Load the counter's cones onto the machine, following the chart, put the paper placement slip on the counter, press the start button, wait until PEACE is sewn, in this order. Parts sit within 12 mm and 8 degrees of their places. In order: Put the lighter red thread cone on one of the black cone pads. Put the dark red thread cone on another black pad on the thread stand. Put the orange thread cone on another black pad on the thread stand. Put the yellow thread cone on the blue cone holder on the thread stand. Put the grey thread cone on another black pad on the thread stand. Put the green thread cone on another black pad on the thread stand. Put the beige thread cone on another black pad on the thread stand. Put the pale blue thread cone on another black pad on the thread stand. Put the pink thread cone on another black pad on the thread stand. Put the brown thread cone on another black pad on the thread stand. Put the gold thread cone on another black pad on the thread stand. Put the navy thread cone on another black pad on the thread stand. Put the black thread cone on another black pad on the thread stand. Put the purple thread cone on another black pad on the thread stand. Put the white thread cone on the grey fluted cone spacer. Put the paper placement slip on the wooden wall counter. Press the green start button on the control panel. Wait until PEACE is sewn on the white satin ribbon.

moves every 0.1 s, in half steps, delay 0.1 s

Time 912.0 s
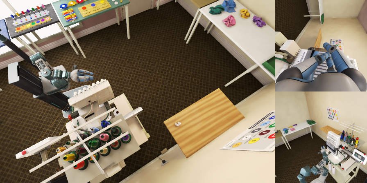C568 R394761389598521507520431430000t500520649i520500664m500530667r480500665e277748424

Rt500484507i500500464m500492460r497500463
Ri504500473m500494472
Rt500496501i503500486m500500487r497500486
Rt500494502m500503496r498500494
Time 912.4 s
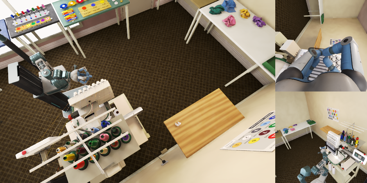C568 R394761389598521507520431430000t500504656i518500628m500521630r480500628e277748424

Rt500495502i502500497m500500495
R498498494t500496502
R490496480500502503500
R479494463499506506500t500501500m500499499
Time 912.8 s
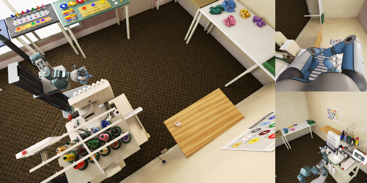C568 R394761388597521507520431430003t500499658i521500624m500521625r479500624e277748424

R468494442500510507500t500501500
R457492422500514507500
R445494403500520507500
R437498395499524506500
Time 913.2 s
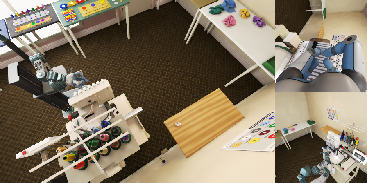C568 R386760374597526498517432429002t500500658i521500624m500521624r479500624e277748422

R434502392501528504500
R434506389501528504500
R437508392500528503500
R439508398498528501500
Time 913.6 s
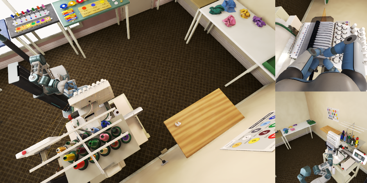C568 R372760351594529480505433426002t500500658i521500624m500521624r479500624e278748420

R445508406500528500500
R447510405500528500500
R443512397500528500500
R437514392500530500500
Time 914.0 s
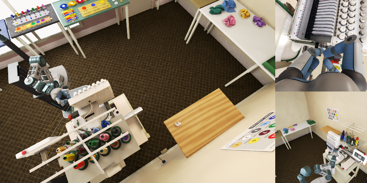C568 R360762330588529462490433427002t500500658i521500624m500521624r479500624e280746416

R435514389499532498500
R433516390499532498500
R431520391498532497500
R428522394496534498500
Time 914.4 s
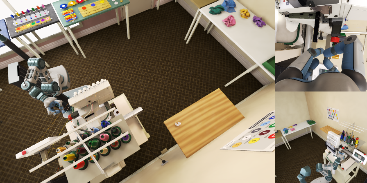C568 R346766306577528443474433431002t500500658i521500624m500521624r479500624e282743409

R426524398495534496500
R424524402495534496500
R418528404495534496500
R416528408494534495500
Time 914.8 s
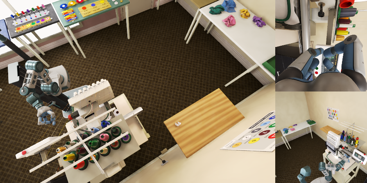C568 R329771283562525426457431441002t500500658i521500624m500521624r479500624e283739399

R414530412494534495500
R418530420492534496500
R426528431493530498500
R441524447493524498500
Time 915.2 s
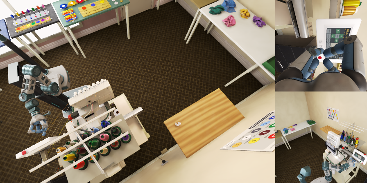C568 R311777265544519412443431456002t500500658i521500624m500521624r479500624e282737387

R456518463496518498500
R473510478496512498500
R491504492
hold
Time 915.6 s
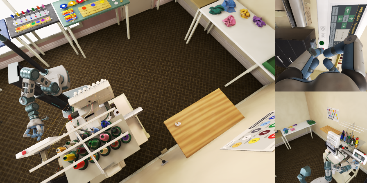C568 R303780258534516407437430465002t500500658i521500624m500521624r479500624e281736380

hold
hold
R506502488
R510504474
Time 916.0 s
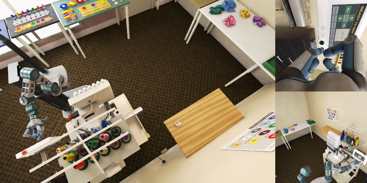C568 R303780258534516407437430466002t500500658i521500624m500521624r479500624e281736380

R517504467
R518504468
R518502474
R514504476
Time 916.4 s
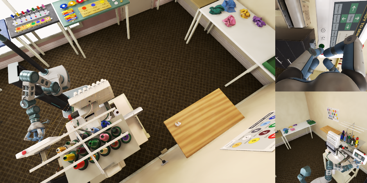C568 R306781251534516407437430465002t500500658i521500624m500521624r479500624e282737374

R513502480
R511502484
R507500487
R508500484
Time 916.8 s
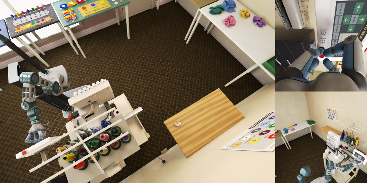C568 R308782248534516407437430465000t500503656i521500624m500521624r479500624e283737370

Rt500496502
Rt500494503
hold
Rt500493504
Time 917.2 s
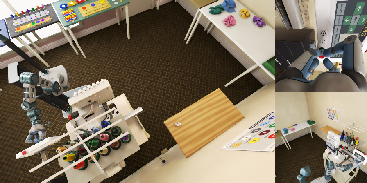C568 R308782247534516407437430465000t500504655i521500624m500521624r479500624e283738369

R506500488t500493504
Rt500492504
Rt500492505
Rt500491505
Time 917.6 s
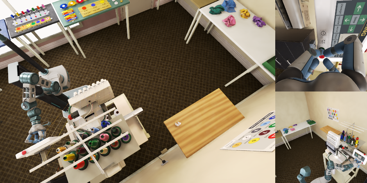C568 R308782247534516407437430466000t500503655i521500624m500521624r479500624e283738369

R505500491
R500500500t500490505
R493498513t500489506
R482496532
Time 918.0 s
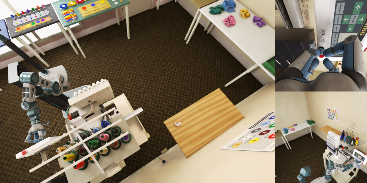C568 R308781248534515407437430466002t500500658i521500624m500521624r479500624e283737370

R469492552t500496502
R460490566t500505498
R461490568t500507496
R468492557
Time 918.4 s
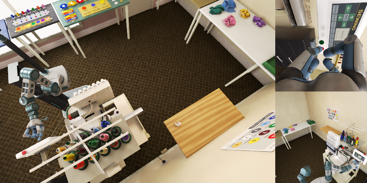C568 R301780259533516407437430466006t500495660i521500624m500521624r479500624e282736379

R476496541t500503498
R487498520
R496500505
hold
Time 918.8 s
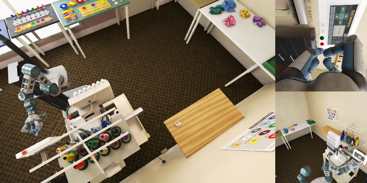C568 R297779266534516407437430466002t500500658i521500624m500521624r479500624e281737388

hold
hold
hold
hold
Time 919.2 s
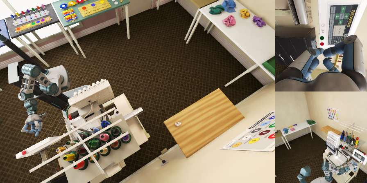C568 R297779266534516407437430465002t500500658i521500624m500521624r479500624e281737388

hold
hold
hold
hold
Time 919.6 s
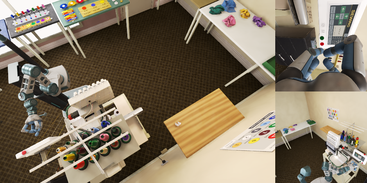C568 R297779266534516407437430465002t500500658i521500624m500521624r479500624e281737388

hold
hold
hold
hold
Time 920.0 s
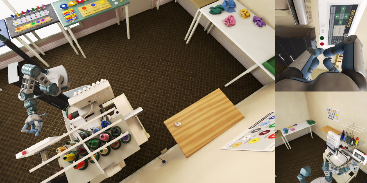C568 R297779266534516407437430465002t500500658i521500624m500521624r479500624e281737388

hold
hold
hold
hold
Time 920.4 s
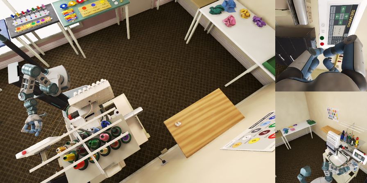C568 R297779266534516407437430465002t500500658i521500624m500521624r479500624e281737388

hold
Rt500498501i501500502m500501502r499500502
Rt500479507i511500517m500511517r489500517
Rt500446510i537500533m500537533r463500533
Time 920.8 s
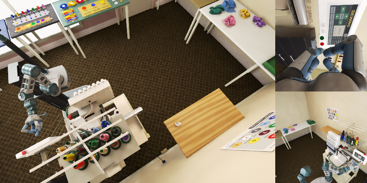C568 R297779266534516407437430465004t500499658i521500625m500521625r479500625e281737388

Rt500426504i561500532m500561532r439500532
Rt500434496i558500519m500558519r442500519
Rt500460492m500538504
Rt500477492i522500497m500521497r479500497
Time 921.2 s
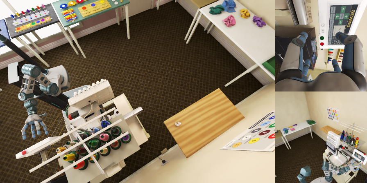C568 R297779266534516407437430465138t500422664i579500660m500579661r421500660e281737388

Rt500489495
hold
hold
hold
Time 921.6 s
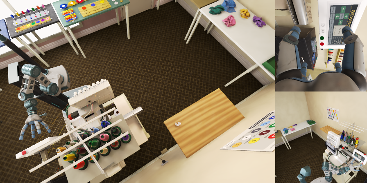C568 R297779266534516407437430465160t500407657i593500657m500593658r408500658e281737388

hold
hold
hold
hold
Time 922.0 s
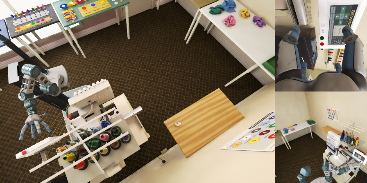C568 R297779266534516407437430465160t500406657i594500657m500593658r407500658e281737388

hold
hold
hold
hold
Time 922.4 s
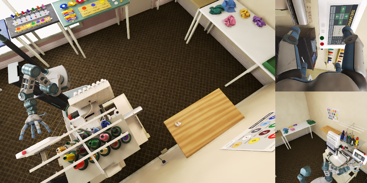C568 R297779266534516407437430465160t500406657i594500657m500593658r407500658e281737388

hold
hold
hold
hold
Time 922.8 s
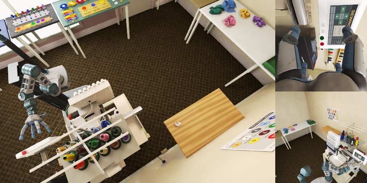C568 R297779266534516407437430465160t500406657i594500657m500593658r407500658e281737388

hold
hold
hold
hold
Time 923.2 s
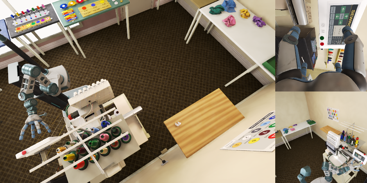C568 R297779266534516407437430465160t500406657i594500657m500593658r407500658e281737388

hold
hold
hold
hold
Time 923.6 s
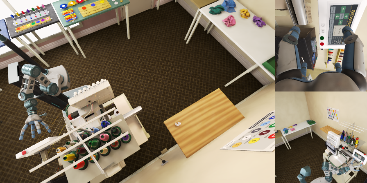C568 R297779266534516407437430465160t500406657i594500657m500593658r407500658e281737388

hold
hold
hold
hold
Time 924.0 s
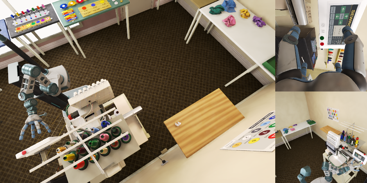C568 R297779266534516407437430465160t500406657i594500657m500593658r407500658e281737388

hold
hold
hold
hold
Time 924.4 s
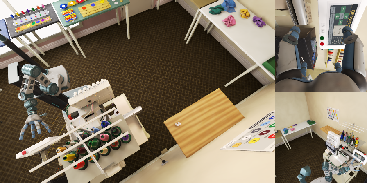C568 R297779266534516407437430465160t500406657i594500657m500593658r407500658e281737388

hold
hold
hold
hold
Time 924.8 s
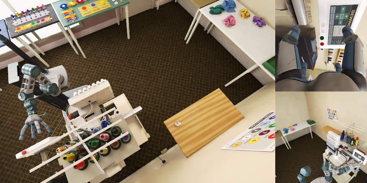C568 R297779266534516407437430465160t500406657i594500657m500593658r407500658e281737388

hold
hold
hold
hold
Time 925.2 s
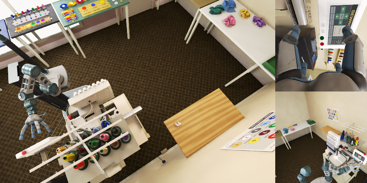C568 R297779266534516407437430465160t500406657i594500657m500593658r407500658e281737388

hold
hold
hold
hold
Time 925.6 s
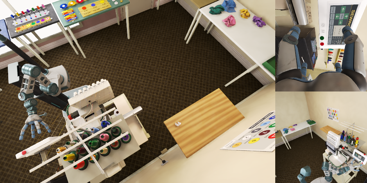C568 R297779266534516407437430465160t500406657i594500657m500593658r407500658e281737388

hold
hold
hold
hold
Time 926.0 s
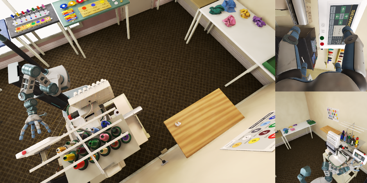C568 R297779266534516407437430465160t500406657i594500657m500593658r407500658e281737388

hold
hold
hold
hold
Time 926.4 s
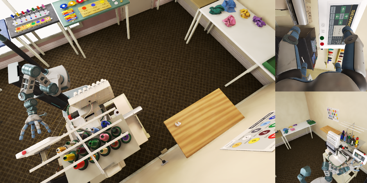C568 R297779266534516407437430465160t500406657i594500657m500593658r407500658e281737388

hold
hold
hold
hold
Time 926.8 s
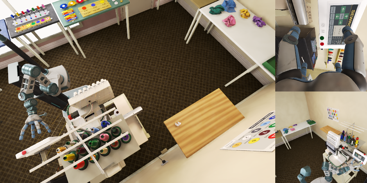C568 R297779266534516407437430465160t500406657i594500657m500593658r407500658e281737388

hold
hold
hold
hold
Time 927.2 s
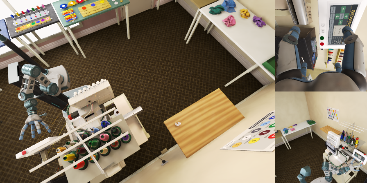C568 R297779266534516407437430465160t500406657i594500657m500593658r407500658e281737388

hold
hold
hold
hold
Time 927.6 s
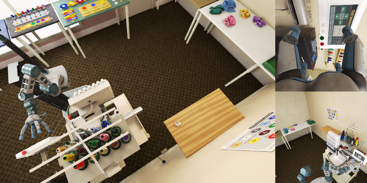C568 R297779266534516407437430465160t500406657i594500657m500593658r407500658e281737388

hold
hold
hold
hold
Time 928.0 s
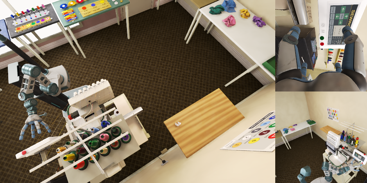C568 R297779266534516407437430465160t500406657i594500657m500593658r407500658e281737388

hold
hold
hold
hold
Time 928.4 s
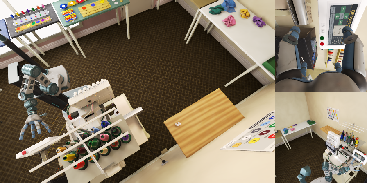C568 R297779266534516407437430465160t500406657i594500657m500593658r407500658e281737388

hold
hold
hold
hold
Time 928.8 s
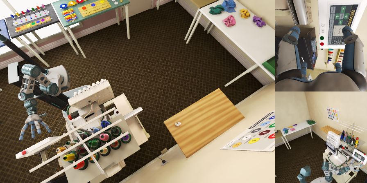C568 R297779266534516407437430465160t500406657i594500657m500593658r407500658e281737388

hold
hold
hold
hold
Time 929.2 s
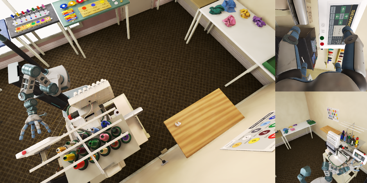C568 R297779266534516407437430465160t500406657i594500657m500593658r407500658e281737388

hold
hold
hold
hold
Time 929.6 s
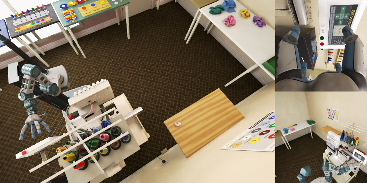C568 R297779266534516407437430465160t500406657i594500657m500593658r407500658e281737388

hold
hold
hold
hold
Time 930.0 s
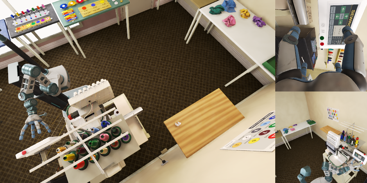C568 R297779266534516407437430465160t500406657i594500657m500593658r407500658e281737388

hold
hold
hold
hold
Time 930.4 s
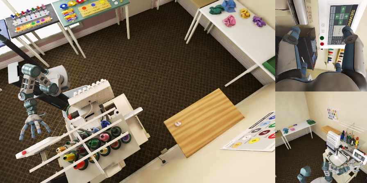C568 R297779266534516407437430465160t500406657i594500657m500593658r407500658e281737388

hold
hold
hold
hold
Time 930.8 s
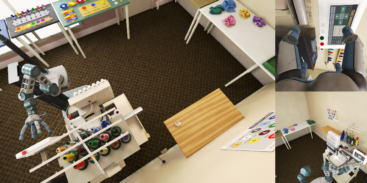C568 R297779266534516407437430465160t500406657i594500657m500593658r407500658e281737388

hold
hold
hold
hold
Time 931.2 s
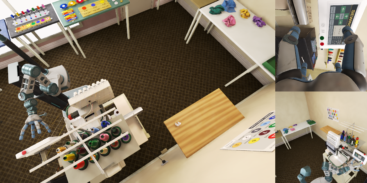C568 R297779266534516407437430465160t500406657i594500657m500593658r407500658e281737388

hold
hold
hold
hold
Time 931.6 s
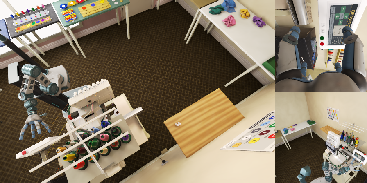C568 R297779266534516407437430465160t500406657i594500657m500593658r407500658e281737388

hold
hold
hold
hold
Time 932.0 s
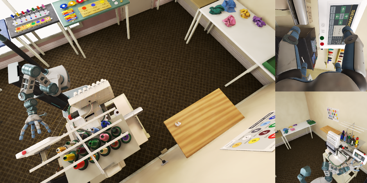C568 R297779266534516407437430465160t500406657i594500657m500593658r407500658e281737388

hold
hold
hold
hold
